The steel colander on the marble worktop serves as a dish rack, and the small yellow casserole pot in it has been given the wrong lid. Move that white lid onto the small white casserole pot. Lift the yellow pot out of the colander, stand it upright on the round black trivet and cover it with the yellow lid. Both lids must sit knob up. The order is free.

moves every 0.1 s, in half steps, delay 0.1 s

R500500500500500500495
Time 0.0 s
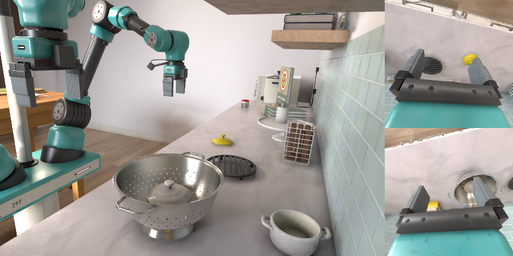C516 R434525369500600500539500592094 L484538501500600500539500592094

R504502500497496499500
R512506502496488500496
R520512502491476499500
R531518502486464497495
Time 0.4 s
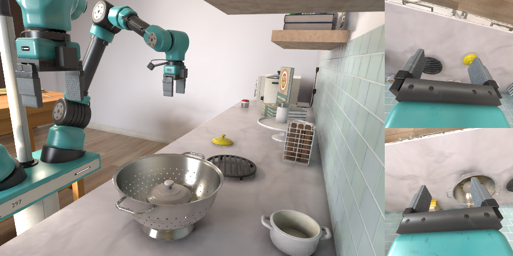C516 R436526369500600498533502594085 L484538501500600500539500592094

R543522504480454498500
R552528505473444498496
R557530507470438501500
R556530505469438504495
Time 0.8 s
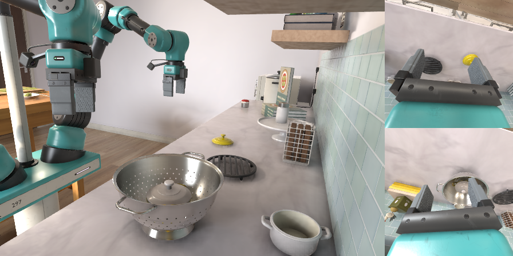C516 R445531370505598482497518598076 L484538501500600500539500592094

R559532506469438508500
R558530504468440511496
R561530506465440514500
R558530504466442516495
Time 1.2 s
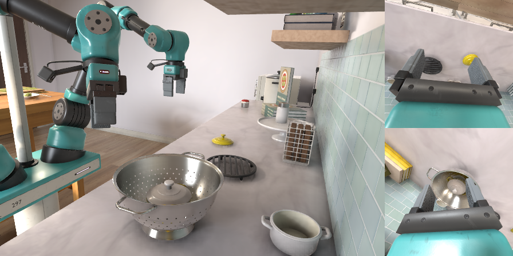C516 R458538371511592463452537580067 L484538501500600500539500592094

R558530504464442519500
R556530505463444521495
R556530505461446527500
R558530504462448529496
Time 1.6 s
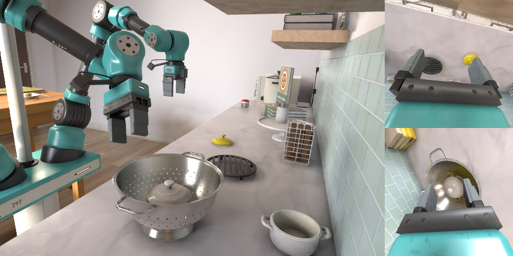C516 R470544372517582445419543540057 L484538501500600500539500592094

R558530504461452531500
R557530503459454532495
R555532503462456533500
R548528502463462532500
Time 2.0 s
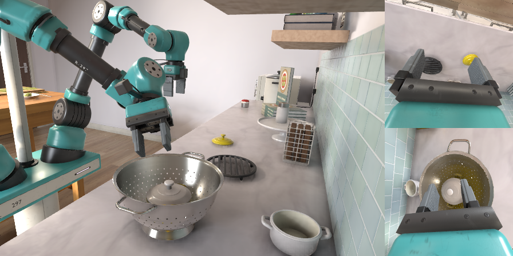C516 R483551373521568430404526496048 L484538501500600500539500592094

R539524501469470530500
R530518501477478522500
R520510501484486513500
R511506500492494507497
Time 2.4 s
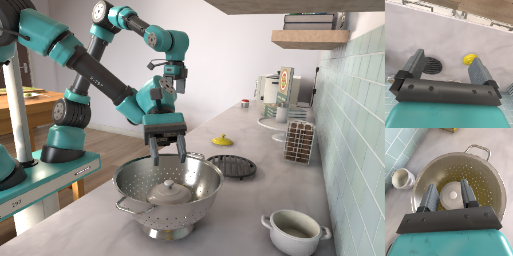C516 R491555374524557422404503472048 L484538501500600500539500592094

R504502498497498503497
R502502499
hold
hold
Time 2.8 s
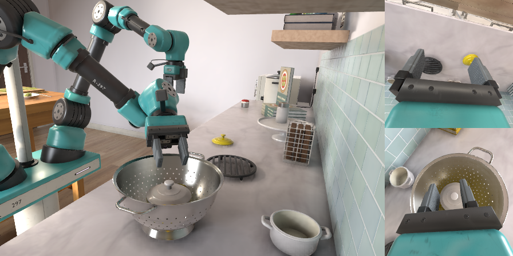C516 R492556373525556421404500471045 L484538501500600500539500592094

hold
R497514497
R496528495
R496544495
R494550496500500500492
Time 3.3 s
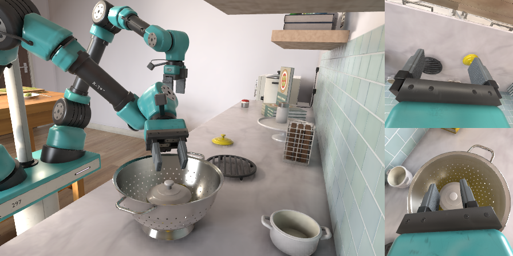C516 R492559373524556421404500471045 L484538501500600500539500592094

R497544497
R499532498
R500516500
hold
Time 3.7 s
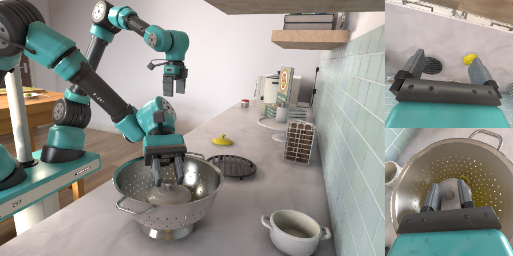C516 R491568372524556421404500471037 L484538501500600500539500592094

hold
R500500500500500500463
hold
hold
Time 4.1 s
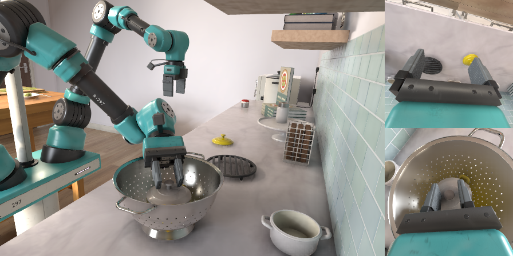C516 R491568372524556421404500471033 L484538501500600500539500592094

hold
hold
hold
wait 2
R500486500
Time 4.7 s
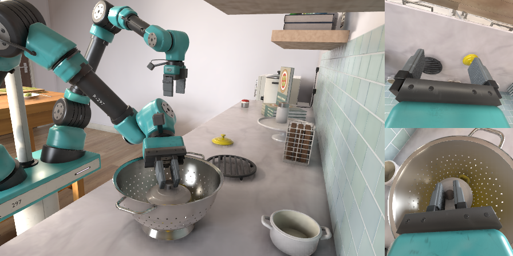C516 R491569372524556421404500471020 L484538501500600500539500592094

R503470501
R509448501500496500500
R520432501501490502500
R542426502503478501500
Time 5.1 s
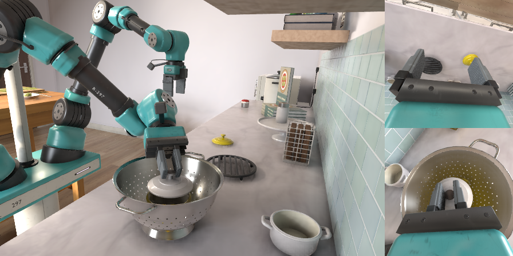C516 R492560372526556421405500469020 L484538501500600500539500592094

R566430503504468500500
R584446505505458502500
R597460506505450502500
R604478505503446501500
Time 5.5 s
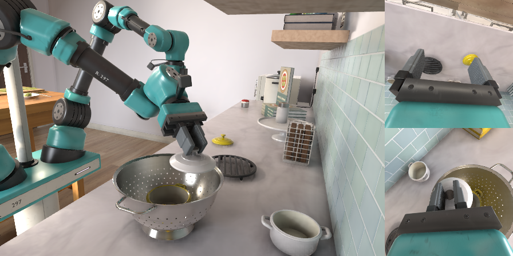C516 R507547373544559432416500446020 L484538501500600500539500592094

R606494504503446501500
R606512504500446500500
R603526503499446498500
R593542505498450496500
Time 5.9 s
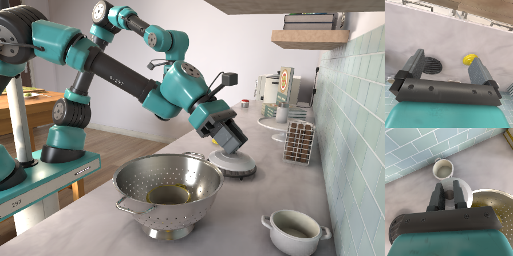C516 R530547374566560455444500417020 L484538501500600500539500592094

R579550502497456493500
R558546500497468493500
R541540500498476494500
R524526501498486496500
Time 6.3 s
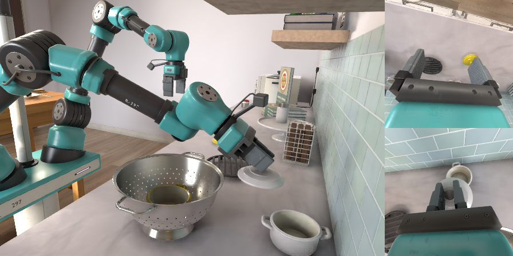C516 R545556375578557475469500405020 L484538501500600500539500592094

R513514499
R504506500499498498500
hold
hold
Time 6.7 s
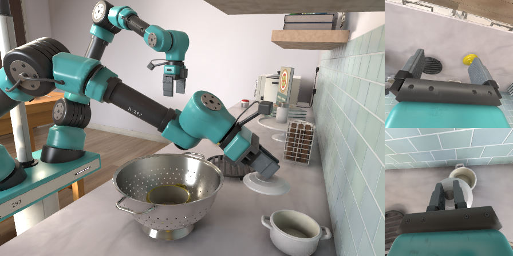C516 R547559375581555478474500403020 L484538501500600500539500592094

hold
hold
R508504493
R515510485501500502500
R525518472
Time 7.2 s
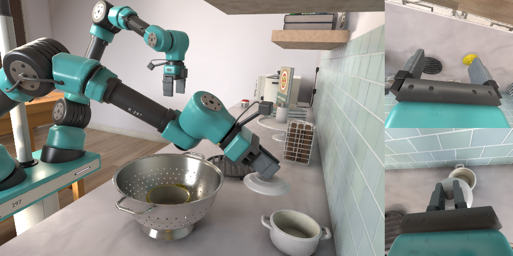C516 R548559374581555478474500403020 L484538501500600500539500592094

R535524464
R538530461499500503500
R537528463
R535530469
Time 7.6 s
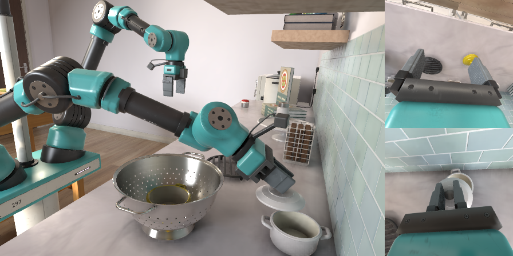C516 R555564367580556479474500403020 L484538501500600500539500592094

R529532475
R519530484
R510522492
R505518496
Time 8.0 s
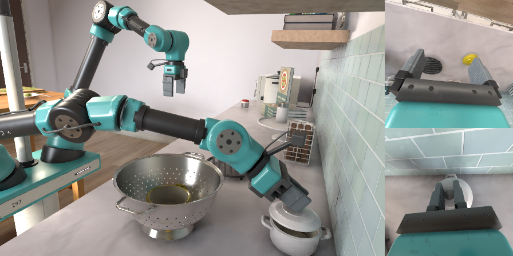C516 R560571362580557479474500403020 L484538501500600500539500592094

R502516499
R500514500
hold
R500504500501500502500
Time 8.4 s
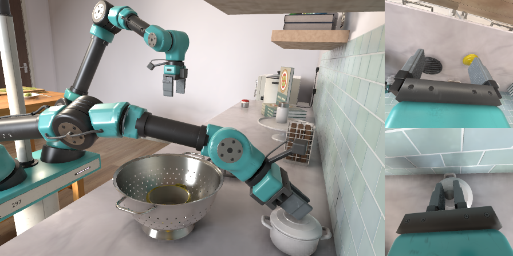C516 R561574361580556479474500403020 L484538501500600500539500592094

hold
hold
hold
R500502500498500501510
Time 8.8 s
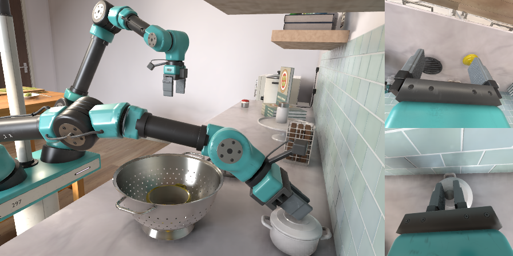C516 R561574361580557479474500403020 L484538501500600500539500592094

R500502500498500501516
hold
hold
hold
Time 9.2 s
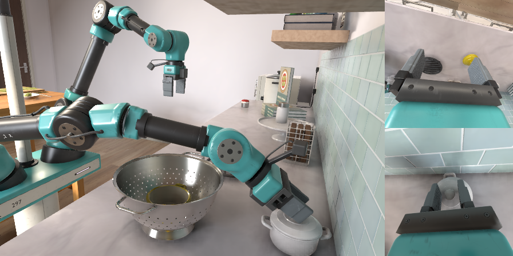C516 R561575361580557478474500403036 L484538501500600500539500592094

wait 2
R493486503
R481470506503502501500
R461452510510506504500
R441448515519512510500
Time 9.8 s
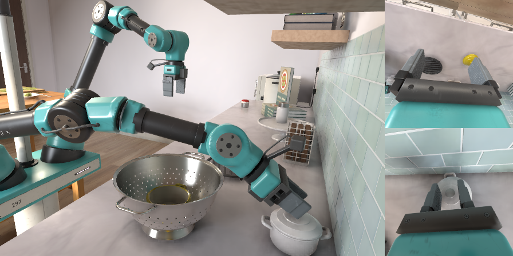C516 R559571362579557478473500404036 L484538501500600500539500592094

R421444517528520517500
R406448519537528522500
R401452521540536525500
R397456523539540527500
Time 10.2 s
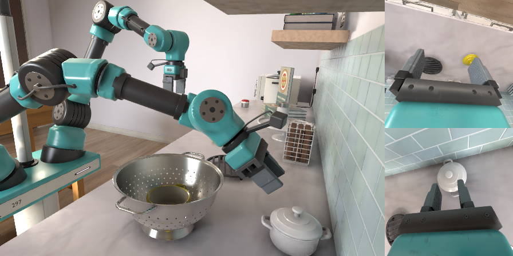C516 R543560365570569480459515410036 L484538501500600500539500592094

R396464521540544529500
R394470522538548530500
R392484520534550531500
R389494519531552533500
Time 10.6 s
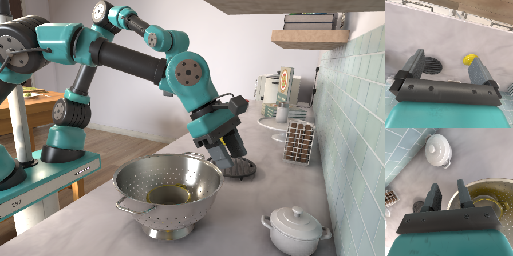C516 R521552370548586483429527435036 L484538501499600500539500592094

R390510517526552532500
R392522516522552532500
R398534514518550529500
R406538513514548529500
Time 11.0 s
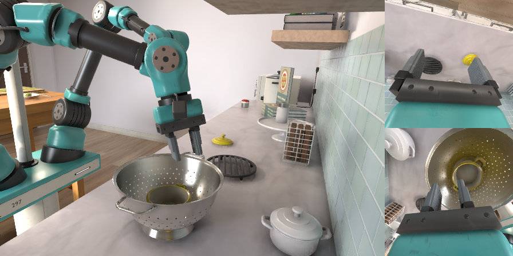C516 R497553373521597487405517473036 L484538501500600500539500592094

R428536510509536522500
R449530508505526517500
R471520503505516511500
R487508501
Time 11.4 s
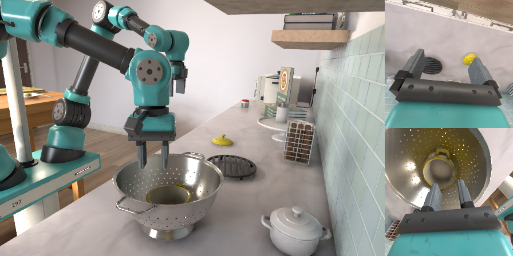C516 R480560375502600491400502501036 L484538501500600500539500592094

R496502500501502502500
hold
hold
hold
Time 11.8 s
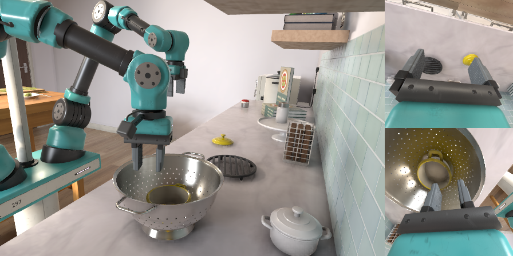C516 R479561375500600492400500505036 L484538501500600500539500592094

R500514500
R500530500
R501552502
R499570503
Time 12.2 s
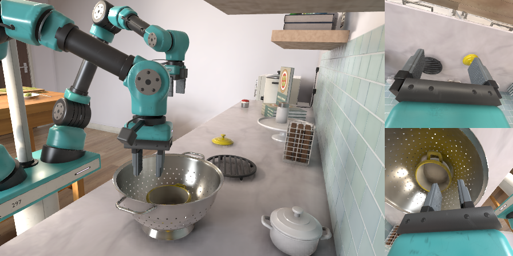C516 R479565375500600492400500505036 L484538501500600500539500592094

R499574503
R500564500
R502548499
R500532500
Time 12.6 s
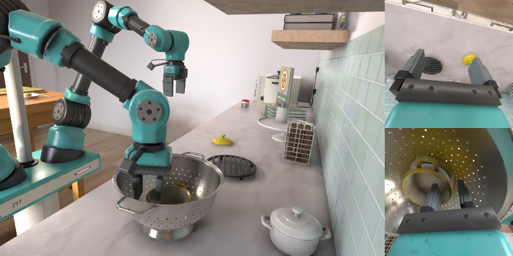C516 R479580376499600492400500505036 L484538501500600500539500592094

hold
R500504500
hold
R500500500498500501464
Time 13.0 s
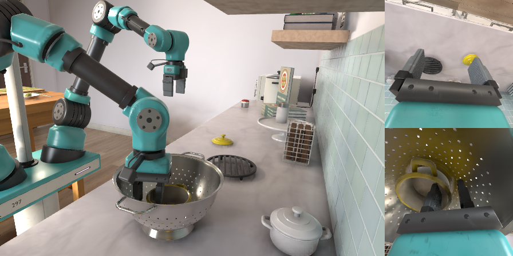C516 R478583376500600492400500505036 L484538501500600500539500592094

hold
R500500500500500500500
R500500500
hold
